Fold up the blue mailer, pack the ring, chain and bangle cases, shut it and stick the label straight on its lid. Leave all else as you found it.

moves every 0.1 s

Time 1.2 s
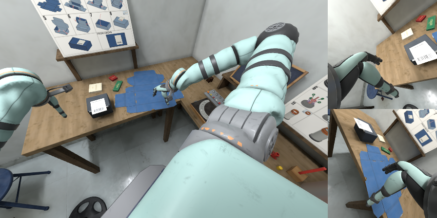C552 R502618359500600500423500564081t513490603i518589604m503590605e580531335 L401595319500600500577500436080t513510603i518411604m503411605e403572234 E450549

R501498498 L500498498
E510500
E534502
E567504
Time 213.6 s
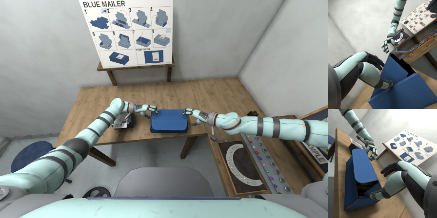C554 R533631328466590525433458561060t513503605i518576605m503576605e623567275 L486641341569571487428568489043t513490605i518432606m503434605e419607280 E500552

R478489484501521494500e486509517
R471492488502519498500e478528517
R468496496502515500500e472536516 Lt500501500m500499501
R467501504502511501500e468536516
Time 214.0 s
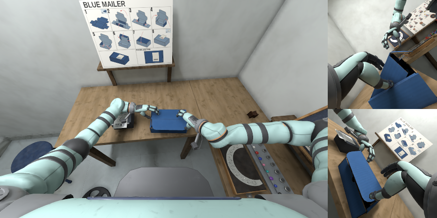C554 R522628323478591534451460577060t513503605i518576605m503576605e614576282 L486641341569571487428568489044t513490605i518432606m503434605e420607280 E500552

R472502506502508501500e471529512
R480502505501506500500e478521507
R489503503e487512504
R497505502501501500500e495505501
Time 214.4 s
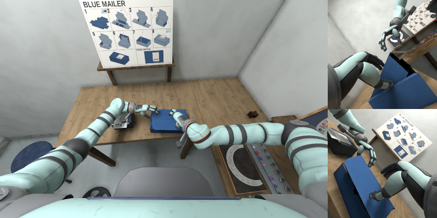C554 R513629325481591537458458581060t513503605i518576605m503576605e605586286 L486641341569571487428568489044t513490604i518432606m503433606e420607279 E500552

R501508502 L500499499
R501510503
R500511505
R500511506
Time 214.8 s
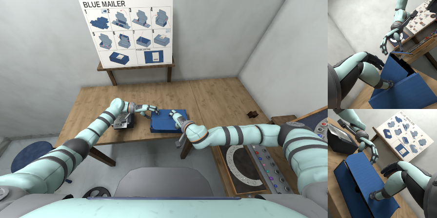C554 R513634327481591538459458581060t513503605i518576605m503576605e604587285 L486641341569571487428568489044t513490604i518432606m503433606e420607280 E500552

R500510507
R500510508499500499500
R500509509497500498500
R499508508495500497500 Lt500499500i500502500m500501500
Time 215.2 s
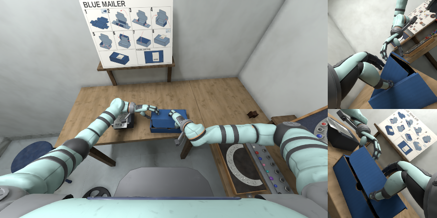C554 R513639331483592535458461582061t513502604i518576605m503576605e602588287 L486641341569571487428568489044t513490604i518433606m503433606e420607280 E500552

R499507505495500497500 L500499499i500500499m500499500
R499506501495500498500t499501500e496494507 Li500499500
R500503499e498495505 Li500498500
Rt498503500i500498500
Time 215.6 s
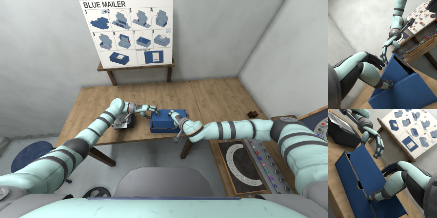C554 R513642332485594529457467584063t513501604i517578605m503576605e600586289 L486641341569571487428568489044t513489604i518432605m503433606e420607280 E500552

Ri500497500
Rt498504500
Ri501496501 L499498499
Rt498505500 L493496499
Ri501495501 L486493500
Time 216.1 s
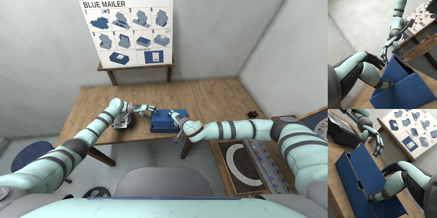C554 R513641332485594530457467584063t513501604i518578605m503576605e600586289 L484640341569571488428568489044t513489604i518432605m503432606e419607279 E500552

Ri500495501 L483492500e487495500
Rt498505500 L484492500500499500500
R500502500498500498500i500494500 L487493499500495505500
R500503499495500497500t498506500 L489493499500490510500
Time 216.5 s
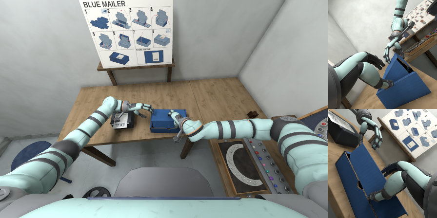C554 R513641332486595528457469585063t513502604i518578605m503577605e600586290 L477638341565575491425564485044t513489604i518432605m503432606e412606277 E500552

R500504497492500496500t498506501i500493501 L488492498500484516500
R500506496490500495500t498506501 L485490498500479521500
R499508495489499494500i501491502m500497501 L484489498501477522500
R499511495488499494500t499503500i501488501m501495501 L485489499501477521500
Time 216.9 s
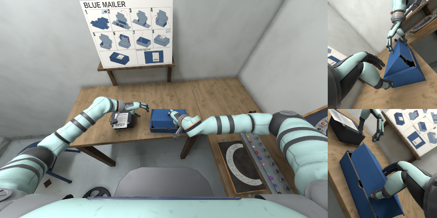C554 R513641332492598518456480587063t512506605i516582605m502581604e598582294 L470635341538592508417538459044t513489604i518432605m503432606e396600270 E500552

R499513495487500494500t500504500i501491501m501496501 L488491500501481517500
R499516494486500493500t501505500 L491493501501487512500
R499519493485499493500i501490502 L495496502501493507500
R499522492484499493500t501494500i502490502m502491502 L498499502
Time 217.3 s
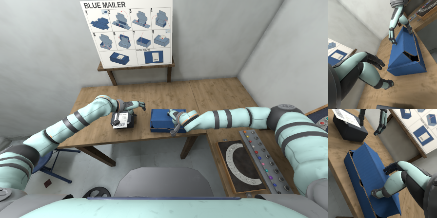C553 R512640331497600508456492589064t512510605i514587603m500586603e595579298 L467632342522596515420527446044t513489604i518432605m503432606e389594271 E500552

R499524493486499494500i502487502m503488502e487496510
R499500503500500500500i504483503m503484503
R499500503500500500500i505480503m504481503
Ri503484502m503487502
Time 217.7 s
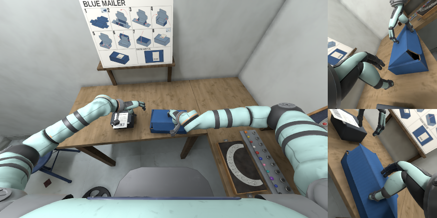C554 R512640330497600509457491590060t514501605i518574605m503572605e596578297 L467632341522596515420526446044t513489604i518432605m503432606e390594268 E500552

Rm502497501
R501499496m501500500
Rt498504500i501495500m501502500
Rt498505499i501496499m500504499
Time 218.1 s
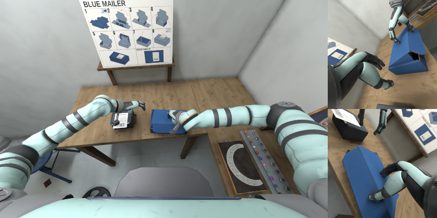C554 R512640330498600507457493590058t514501605i519571606m505572606e595577298 L467632341522596515420527446044t513489604i518432605m503432606e389594269 E500552

Rt498505499i500497499m499504499
Ri500498500
R501499498t497505500i500499500m499502500
R501497496499499500500
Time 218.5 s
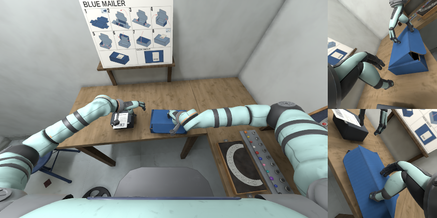C554 R512640330498600506456494590057t513503604i519572605m504575605e595577298 L467632341522596515420527446044t513489604i518432605m503432606e389594269 E500552

R502493495i499500500
R502490493499499500500i499501500
R501490492500499501500i499503500
R501490492t501499500
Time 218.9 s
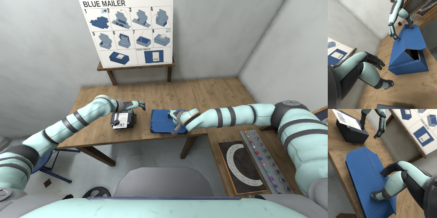C554 R513636327497600506455494589056t511506604i518574605m503576605e597575298 L467632341522596515420526446044t513489604i518432605m503432606e389594268 E500552

R501491494t502497500i500502500
R500492495
hold
R500497498501500500500
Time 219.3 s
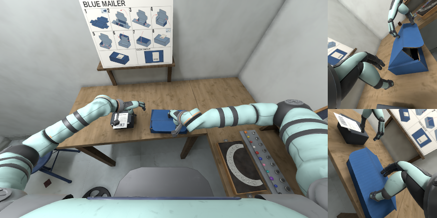C554 R513634326497600506455494589059t513503604i518575605m503576605e598574298 L467632341522596515420526446044t513489604i518432605m503432606e389594268 E500552

hold
hold
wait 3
R501500500
hold
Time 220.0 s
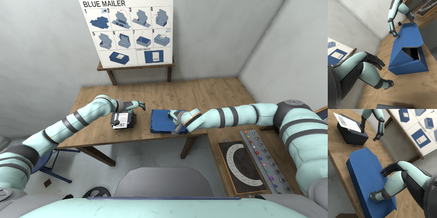C554 R513634326497600506455493589060t513503604i518576605m503576605e598574297 L467632341522596515420526446044t513489604i518432605m503432606e389594269 E500552

hold
R500499498502500501500
R501499497504500503500
R501499497506499504500
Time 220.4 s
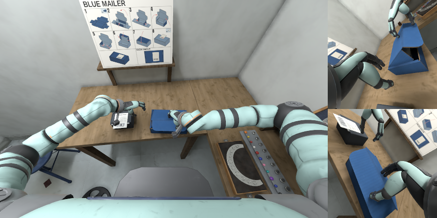C554 R513634326495599509455490589060t513503604i518576605m503576605e599576296 L467632341522596515420526446044t513489604i518432605m503432606e389594268 E500552

R502499496508499504500
R502500496509500504500
R501501498509500504500
R501501502509500504500
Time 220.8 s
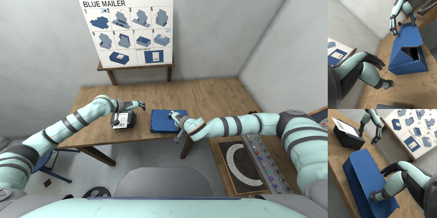C554 R513634325489597522456476586060t513503604i518576605m503576605e602581292 L467632341522596515420526446044t513489604i518432605m503432606e389594269 E500552

R501501505507500504500
R500502507505500503500t500500501
R501504507504500502500
R500504507t499501501
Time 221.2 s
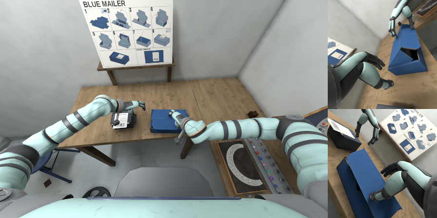C554 R513636329484594530457467584061t513502605i518576605m503576605e602584289 L467632341522596515420526446044t513489604i518432605m503432606e389594269 E500552

R500504507500500500500t499502500
R500503507
R501503508499500499500
R501503506t500502500
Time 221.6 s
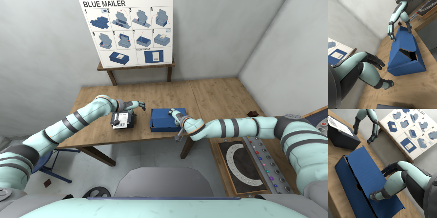C554 R513637332485595529457468584061t512502605i518576605m503576605e601583290 L467632341522596515420526446044t513489604i518432605m503432606e389594269 E500552

R501502503
R500501501
hold
hold
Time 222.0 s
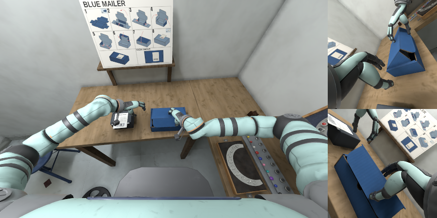C554 R513638333485595529457468584061t512502604i518576605m503576605e601583291 L467632341522596515420526446044t513489604i518432605m503432606e389594269 E500552

L505500508502505503500
Ri500499500 L510501519503512506500
Rt500503500 L516503529504518509500
L519504537506522511500
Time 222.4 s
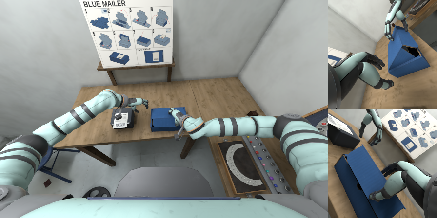C554 R513638333485595529457468584061t512502604i518576605m503576605e601583291 L471634349516597516410521461044t513489604i518432605m503432606e396592279 E500552

Ri500499500 L521503540507525512500
L523503538507524512500
L529507530506519510500
Ri500498501 L535511520504514508500
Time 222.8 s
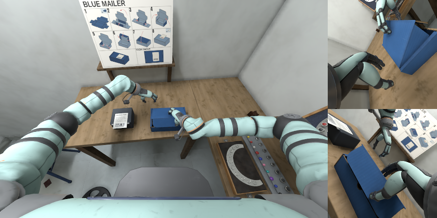C554 R513638333485595529457468584060t512503604i518576605m503576605e601583290 L481637365507598520400508496044t513489604i518432605m503432606e417587296 E500552

L539514510503507505500
L541517503502502502500
Rt500502500 L541518499
L539519497
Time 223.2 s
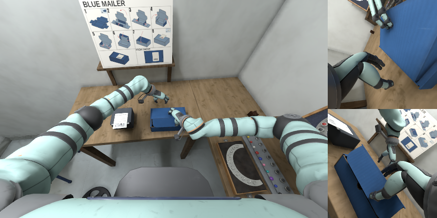C554 R513638333485595529457468584060t513503604i518576606m503576605e601583290 L498645368504598522400504504044t513489604i518432605m503432606e437587301 E500552

Ri500497500 L531517495
L520514493
L509507492
Ri500497500 L502501492
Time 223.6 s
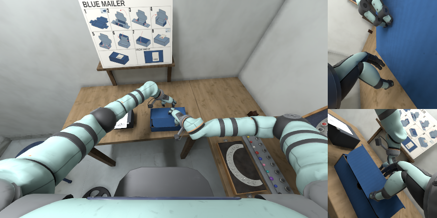C554 R513638333485595529457468584060t513503604i518576606m503576605e600583290 L508651366504597522400503503044t513489604i518432605m503432606e446589301 E500552

R499498500501499501500t500502501
R500497501503497502500 L499498497
R500497503504496502500i500497500 L500498498
R500497505503496501500i500499500
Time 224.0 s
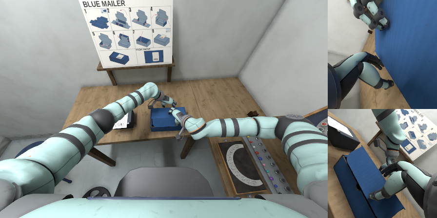C554 R513638334482593531455464581060t514502605i518574605m503576605e602583289 L508651365504597522400503503044t513489604i517432605m503432606e445589300 E500552

R500499507501497500500t499503500i500501500e499491506
R499501508499499499500i500502500e496492507
R498500506498500499500i500502500
R499500503498500499500t497503500 Li501500500
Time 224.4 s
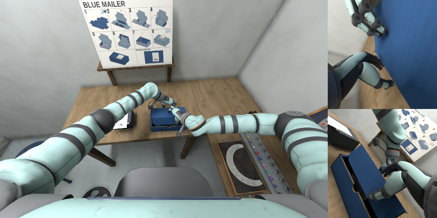C554 R513639337482594530453465581061t514502605i518575606m503576605e601581292 L508651365504597522400503503044t513489604i517432605m503432606e445589300 E500552

R499500501
Li501499500
Rt497504500
Rt498504499
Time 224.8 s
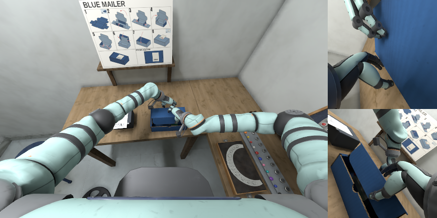C554 R513639337482594529452466581060t513502605i518575606m503576605e601580292 L508651365504597522400503503044t513489604i517432605m503432606e445589300 E500552

hold
R500499500t498504499 Li502499500
R500501501499499499500
R499502501t497503500
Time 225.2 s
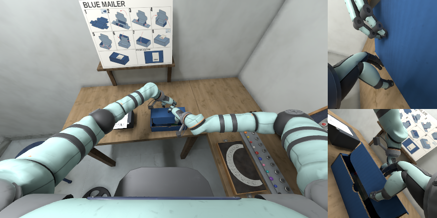C554 R513639338483594528452467581059t513504604i518575606m503576605e601580293 L508651365504597522400503503044t513489604i518432605m503432606e445589300 E500552

R499503500499500499500
R500504500499500499500
R500504499t498502501
R499504498498500498500t498502501 Li501500500
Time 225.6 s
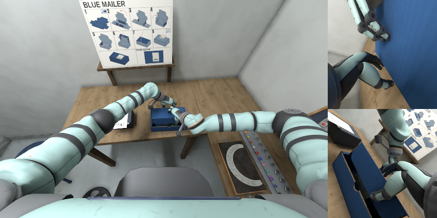C554 R513641338483595527451469582059t512504604i518576605m503576605e600580293 L508651365504597522400503503044t513489604i518432605m503432606e445589300 E500552

R499504498497500497500
R500503498497500498500
R500502498497500498500t498502500i500498500
R499501498
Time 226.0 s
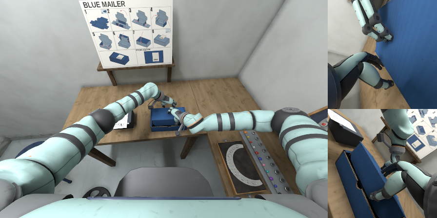C554 R513642337486596523451473583062t512502605i518578605m503577605e599579294 L508651365504597522400503503044t513489604i518432605m503432606e445589300 E500552

Rt499503500i500497500
Rm500499500
Ri500496500
R500501499498499499500t499504500i500496501m500498500 Li500499500
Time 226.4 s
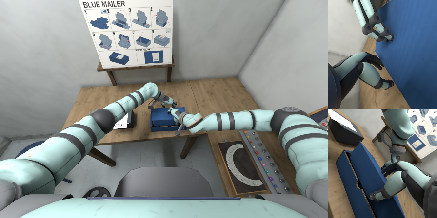C554 R513642337486596523451473583062t512502605i517577605m503577605e599579294 L508651365504597522400503503044t513489604i518432605m503432606e445589300 E500552

R500502499
R499503498497500498500i501496501
R499504495496500497500t499505500i501495501m501498500
R499503493494500496500
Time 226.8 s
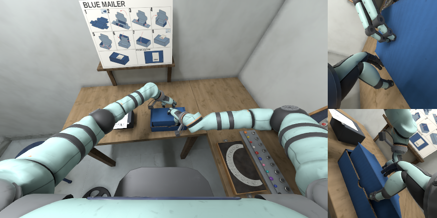C554 R513643336488597519450477584062t513502604i518577605m503577605e598578295 L508651365504597522400503503044t513489604i517432605m503432606e445589300 E500552

R499503494492500496500
R498503495491499495500 L498497499
R498503494491499494500i500494500m500497500 L494493503
R498503494491500494500m500496500e488485513 L488488507
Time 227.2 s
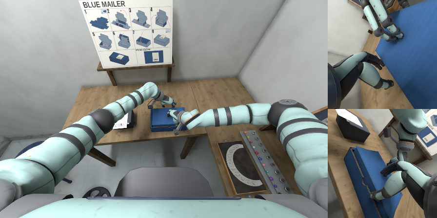C554 R513645334495600508449491585058t512505604i518575606m504576605e595574299 L507650366504597522400503503044t513489604i518431605m503432606e444589300 E500552

R499503495491500494500t500501500e488486512 L478484507500499500500i500501500
R499503496492500495500t501498500m500499500e490490509 L469480504
R499503496494500497500t501497500i500498500 L465480501
R499503497497500498500i500499500 L464481499
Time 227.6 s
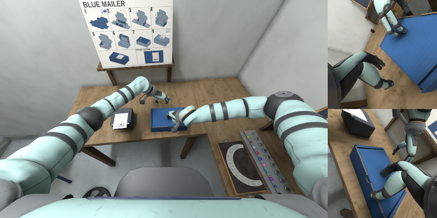C554 R513646332501600497449503586056t512505604i518572606m503574605e591570302 L495643368504597523400503502044t513489604i518432605m503432606e433588301 E500552

Ri500501500 L464482496500499499500
Rt500499500i500503500m500500501 L464482494499497498500
Ri500504500m500500501 L466485487497491496500
R500500498t500503500i500498500m500497501 L470488479496484493500e454503478
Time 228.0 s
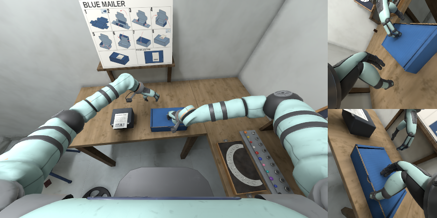C554 R513646332502600497449504586058t513503604i518573606m503575605e591570303 L480636365505598522400507495044t513489604i518432605m503432606e416588296 E500552

R500492498t500509500i500491500m500491501 L474490472495479490500
R502482498t500512500i500489500m500488500 L478492468494476489500
R514474500t500512500i500489500m500488500 L480493467494475488500
R528471501t500505500i500494500m500494500 L481493467494476488500
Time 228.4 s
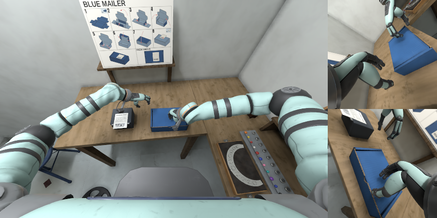C554 R516640332502600496449505586037t513514605i518563606m503564605e595565302 L470632352514597518410520460044t513489604i518432605m503432606e396589281 E500552

R534471500t500503500m500496500 L485494472495481491500
R533473500t500503500 L490495481496486493500
R521483501t500505499i500495499m500497499 L496498490498492496500
R507494501t500501500i500499500m500499500
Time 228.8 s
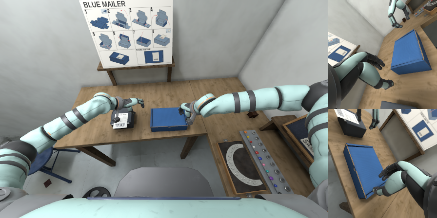C554 R528630333502600496449504586028t513518604i518559605m503560605e605555298 L465631344520597516424526440044t513489604i518432605m503432606e388591271 E500552

Rt500501500
Ri500502500 L499499500
R501499499500499500500t500497500i500504500m500503500 L499497499t500497500i500503500m500503500
R511499500500493501500t500492500i500509500m500508500e507491495 L500489498t500495500i500505500m500506500
